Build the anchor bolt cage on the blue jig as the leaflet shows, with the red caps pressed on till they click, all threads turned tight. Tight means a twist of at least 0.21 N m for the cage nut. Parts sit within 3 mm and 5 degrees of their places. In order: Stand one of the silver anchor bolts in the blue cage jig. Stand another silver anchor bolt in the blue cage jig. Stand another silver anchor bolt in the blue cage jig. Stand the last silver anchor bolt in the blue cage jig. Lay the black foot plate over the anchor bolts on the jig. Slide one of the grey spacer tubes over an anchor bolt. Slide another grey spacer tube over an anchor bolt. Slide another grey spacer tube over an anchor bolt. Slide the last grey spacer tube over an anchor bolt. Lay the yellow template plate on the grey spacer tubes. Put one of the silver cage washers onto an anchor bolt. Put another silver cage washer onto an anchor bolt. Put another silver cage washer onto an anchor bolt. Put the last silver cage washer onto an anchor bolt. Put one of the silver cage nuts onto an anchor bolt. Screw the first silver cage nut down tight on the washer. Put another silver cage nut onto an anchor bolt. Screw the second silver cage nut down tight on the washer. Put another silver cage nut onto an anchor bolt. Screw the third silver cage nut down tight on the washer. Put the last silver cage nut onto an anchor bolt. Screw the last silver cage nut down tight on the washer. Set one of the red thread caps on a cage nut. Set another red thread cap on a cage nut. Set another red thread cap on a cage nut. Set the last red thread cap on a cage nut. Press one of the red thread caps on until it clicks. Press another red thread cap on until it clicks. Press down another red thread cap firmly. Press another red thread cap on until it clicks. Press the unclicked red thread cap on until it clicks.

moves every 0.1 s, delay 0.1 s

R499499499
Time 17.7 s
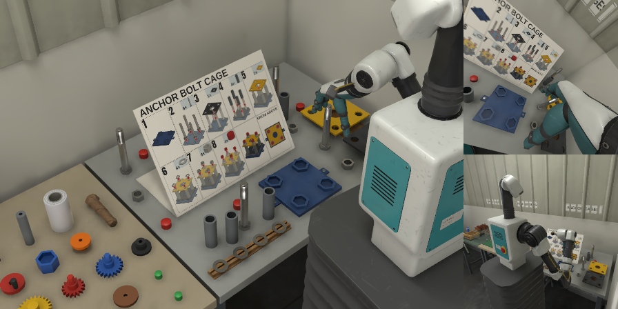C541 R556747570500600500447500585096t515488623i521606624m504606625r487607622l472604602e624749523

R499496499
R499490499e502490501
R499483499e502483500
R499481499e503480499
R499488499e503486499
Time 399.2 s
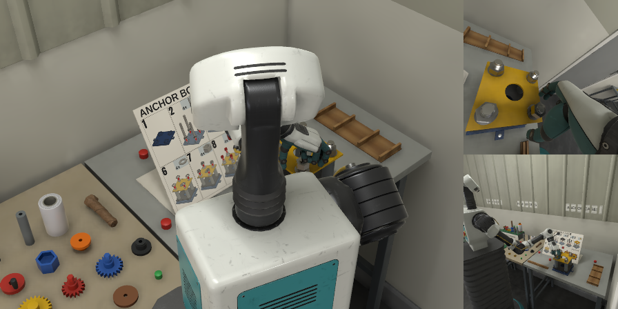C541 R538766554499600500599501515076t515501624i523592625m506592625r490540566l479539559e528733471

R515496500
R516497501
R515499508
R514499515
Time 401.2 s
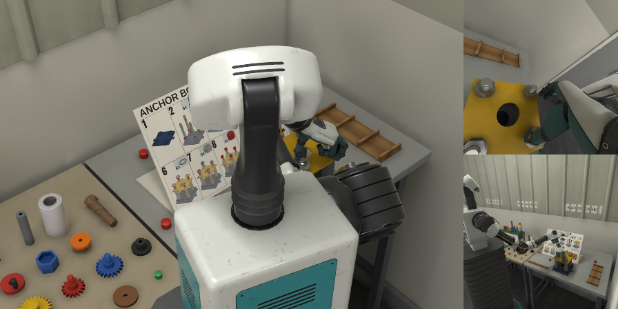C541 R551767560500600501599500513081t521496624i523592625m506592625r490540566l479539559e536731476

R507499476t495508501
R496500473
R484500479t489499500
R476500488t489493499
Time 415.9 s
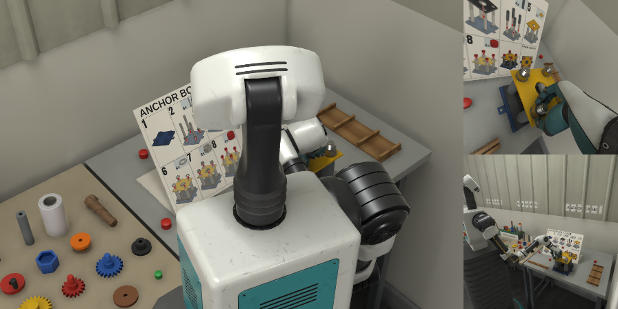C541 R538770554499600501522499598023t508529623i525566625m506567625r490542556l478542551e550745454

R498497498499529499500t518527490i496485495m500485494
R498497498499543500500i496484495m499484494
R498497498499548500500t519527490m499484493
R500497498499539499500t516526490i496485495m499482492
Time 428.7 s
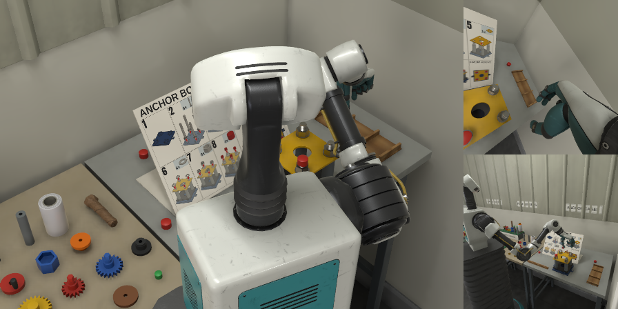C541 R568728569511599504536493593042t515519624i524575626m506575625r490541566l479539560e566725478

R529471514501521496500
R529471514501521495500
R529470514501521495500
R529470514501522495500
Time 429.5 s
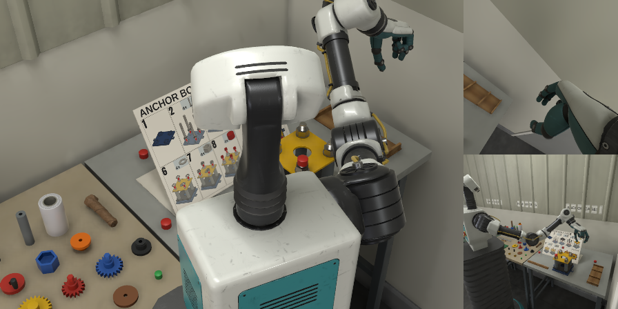C541 R592707581521598495580486559041t515519624i524575625m506575625r490541566l479539560e555700498

R523476511500517496500
R518481508500513497500
R513486505500509498500
R506493501
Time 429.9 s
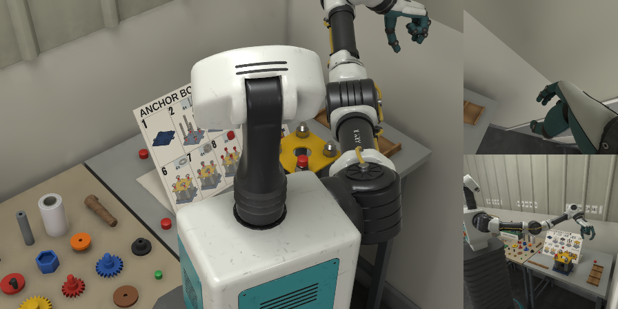C541 R599701585523597491588484544041t515519624i524575625m506575625r490541566l479539560e552685502

hold
R499498497500500499500
R499498497
hold
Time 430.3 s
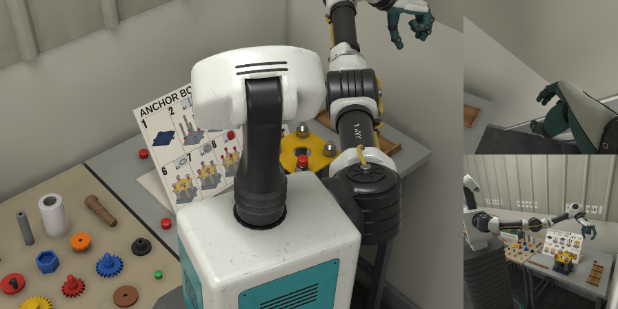C541 R601700585524597490589483542041t515519624i524575625m506575625r490541566l479539560e552679503

B500500502
B500500509
B500500520
B500499532
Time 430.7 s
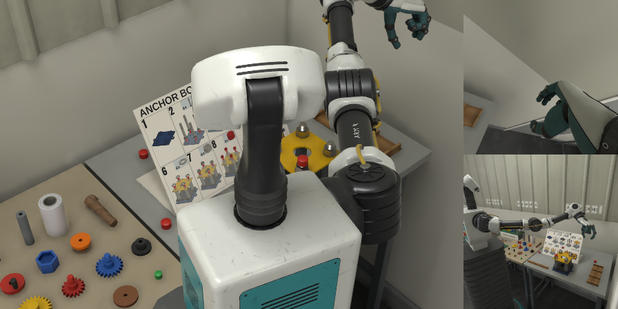C541 R598700587524597490588483544041t515519624i524575625m506575625r490541566l479539560e551679504

B500499542
B500499550
B500499558
B500499566
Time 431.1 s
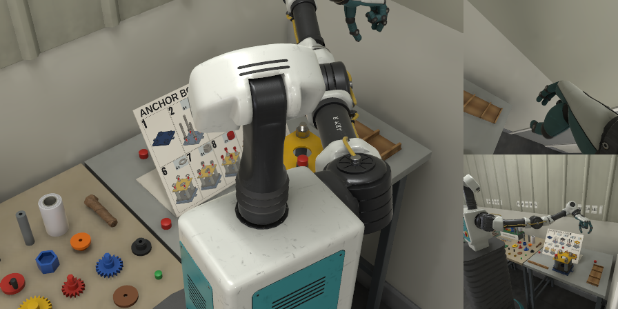C541 R569700599525597494581483557041t515519624i524575625m506575625r490541566l479539560e534679510

B500499573
B500499577
B500499580
B500499581
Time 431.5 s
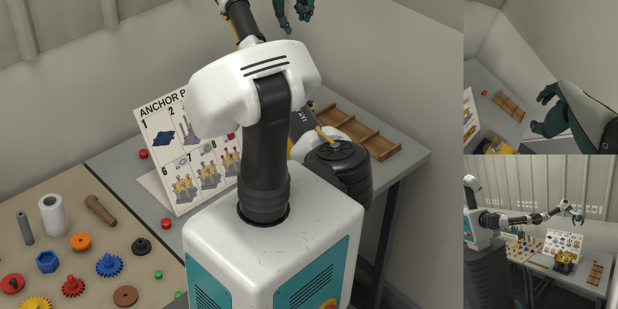C541 R530700608526597499568483571041t515519624i524575625m506575625r490541566l479539560e516679514

B500499583
B500499581
B500499578
B500499575
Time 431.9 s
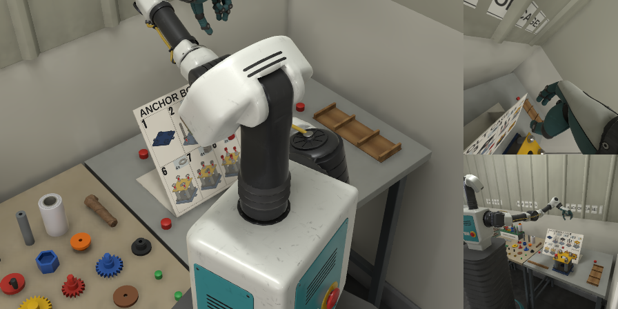C541 R480700609525597505549483585041t515519624i524575625m506575625r490541566l479539560e490679514

B500499568
B500499562
B500499554
B500499545
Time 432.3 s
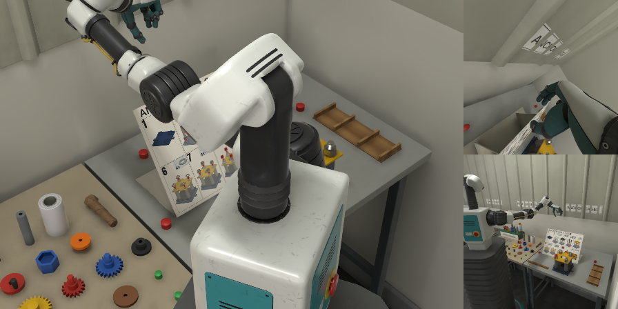C541 R441700601524597510532483593041t515519624i524575625m506575625r490541566l479539560e468679509

B500500536
B500500525
B500500514
hold
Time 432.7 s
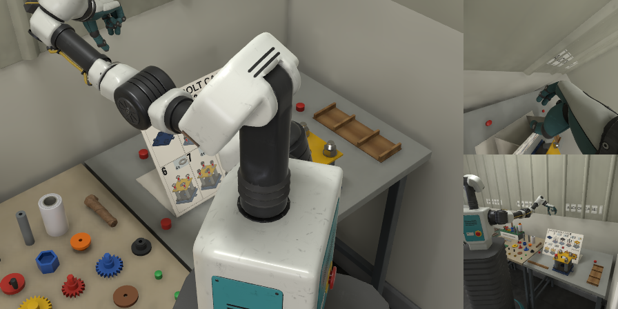C541 R422700594523597512523483596041t515519624i524575625m506575625r490541566l479539560e456679504

hold
hold
R501498498
hold
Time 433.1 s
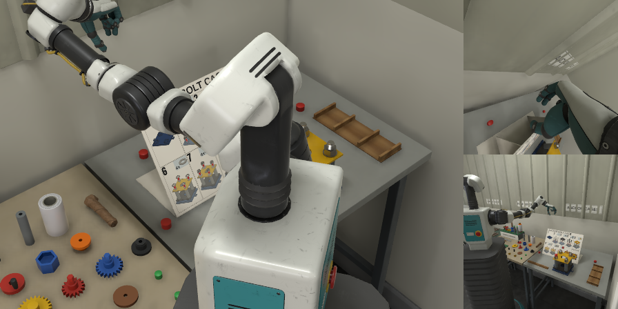C541 R422700594523597512522483596041t515519624i524575625m506575625r490541566l479539560e455679504

hold
hold
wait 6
R502498497
R503498496
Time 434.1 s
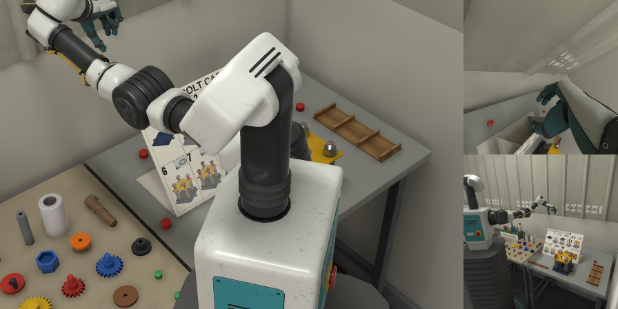C541 R422700594523597512522483596041t515519624i524575625m506575625r490541566l479539560e455679504

hold
hold
hold
R501498498
R501500498
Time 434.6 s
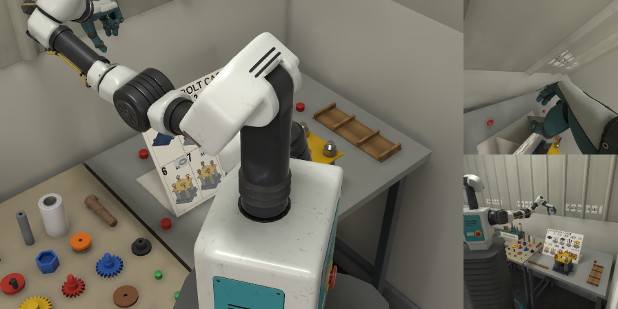C541 R422700593523597512522483596041t515519624i524575625m506575625r490541566l479539560e456680504

R501504498e500503501
R501509498e500509501
R502515498e500515501
R502517498e500519501
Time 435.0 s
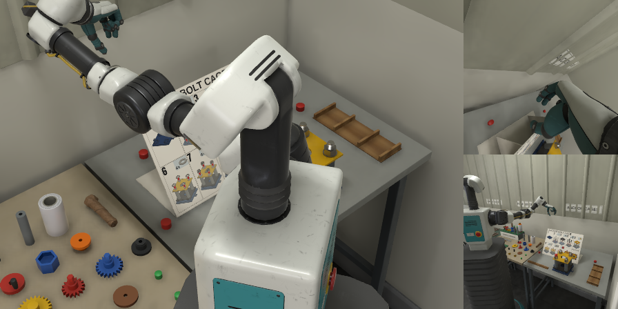C541 R422702593523597512522483596041t515519624i524575625m506575625r490541566l479539560e455682504

R502521498e500523501
R501527497e500528501
R501525498e500526501
R501520498e499523502
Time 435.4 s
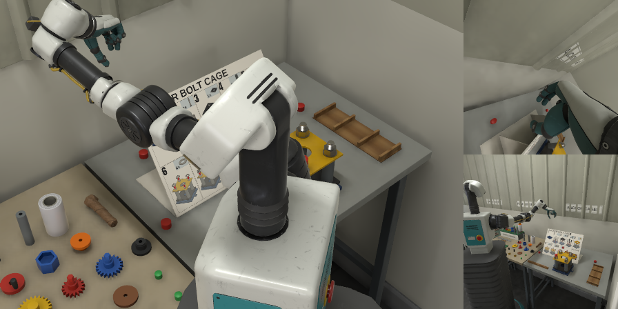C541 R422712593523597512522483596041t515519624i524575625m506575625r490541566l479539560e456692504

R502520498e499524502
R502520497e499524502
R502518498e499521502
R501515498500500500500e499519502
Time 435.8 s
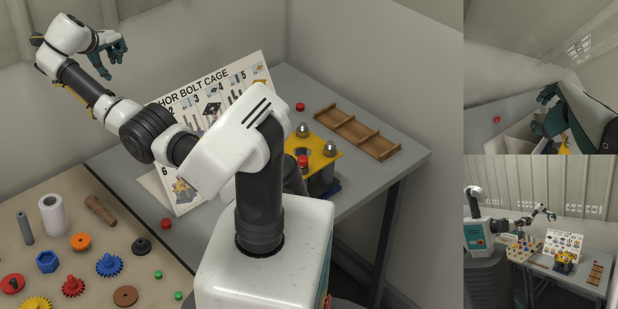C541 R422722593523597512522483596041t515519624i524575625m506575625r490541566l479539560e455705505

R501518498e498521502
R501521498e499525502
R501521498e499526503
R501520498e499526503
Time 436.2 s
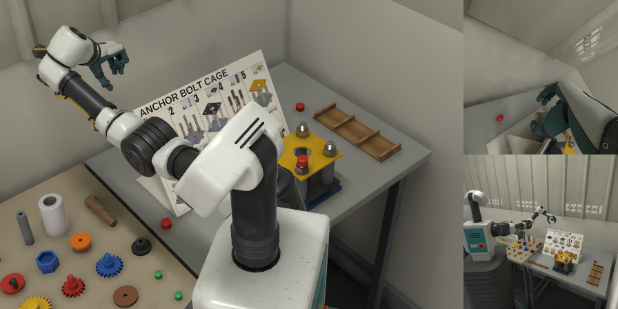C541 R422730593523597512522483596041t515519624i524575625m506575625r490541566l479539560e455715505

R501520498e498526503
R501519499e498526503
R502522498e498529503
R501521498e498528503
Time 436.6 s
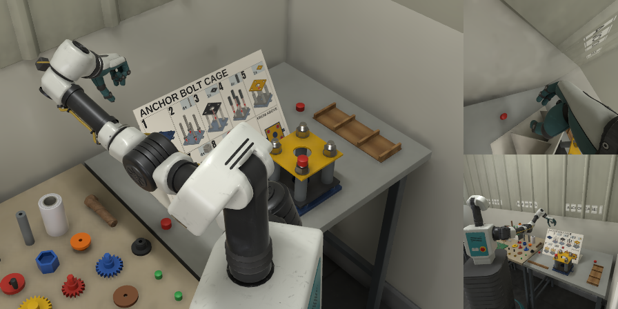C541 R422739593523597512523483596041t515519624i524575625m506575625r490541566l479539560e454726506

R501522498e499528503
R501520498e498527503
R502520498500500499500e498527504
R502520498e498528504
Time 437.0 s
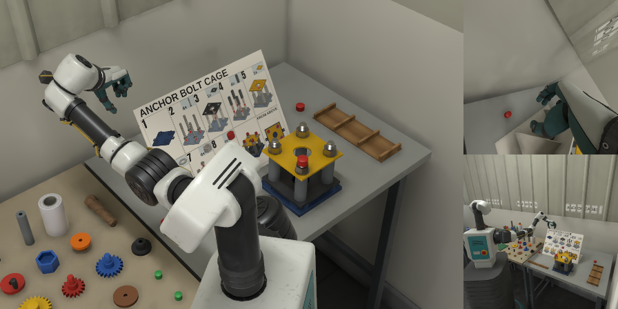C541 R421747593523597512522483596041t515519624i524575625m506575625r490541566l479539560e454735507

R501522499e498529504
R501522499e498530504
R501523498e499531505
R501521498e499530505
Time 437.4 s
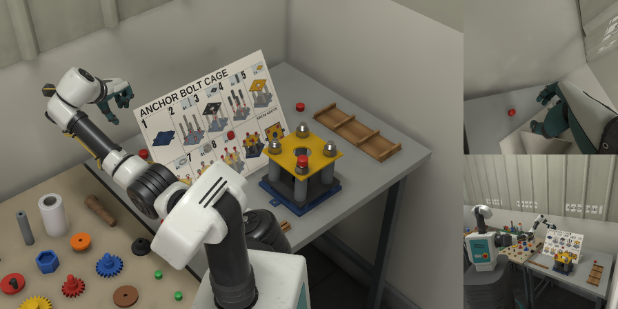C541 R422756593524596512522483596041t515519624i524575625m506575625r490541566l479539560e453746509

R501520498e498530505
R501520498e498530505
R501520498e498530506
R501516499500500501500e498528506
